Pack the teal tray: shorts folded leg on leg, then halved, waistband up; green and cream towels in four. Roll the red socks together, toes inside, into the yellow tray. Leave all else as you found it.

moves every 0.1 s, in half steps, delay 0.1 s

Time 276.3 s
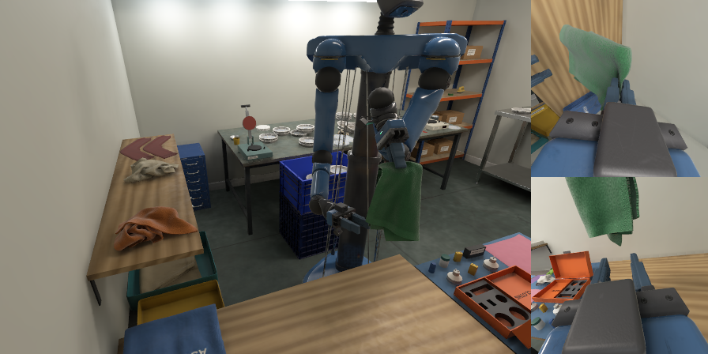C526 R579645448550486415414500449039e565635574 L592586434507567426506426433008e625607515

R503496491500490500500
R505494482501486502500
R507494477503482501500
R510494475503480501500
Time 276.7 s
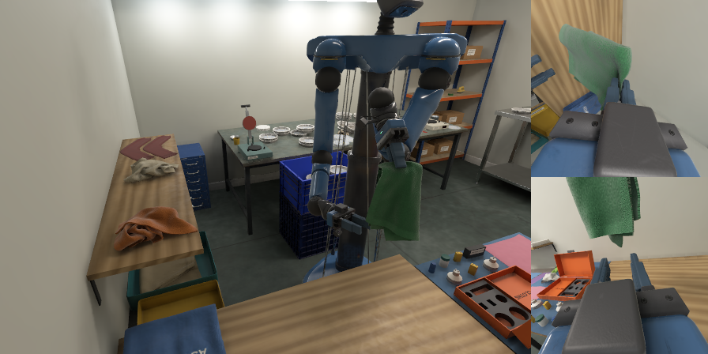C526 R579644446556486418417500444039e564634570 L592586435507567426506426433008e625607515

R513494475501480502500
R513494475501480502500
R513494475501480502500
R514494474501480502500
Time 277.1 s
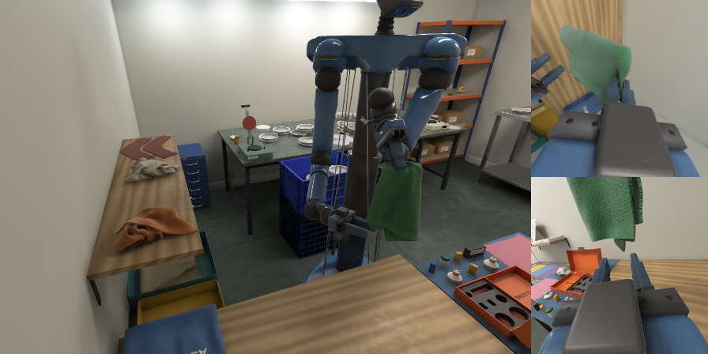C526 R582643440568488427427500432039e561630558 L592586434507567426506426433008e625607515

R516494473502480503500
R521494470501488502500
R526494469
R532496472
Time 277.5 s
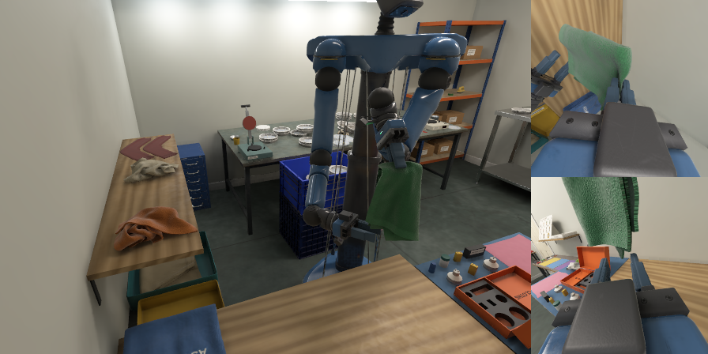C526 R586642434577489437436500423039e558624545 L592586434507567426506426433008e625607515

R534494476
R529496482
R521498489
R511498495
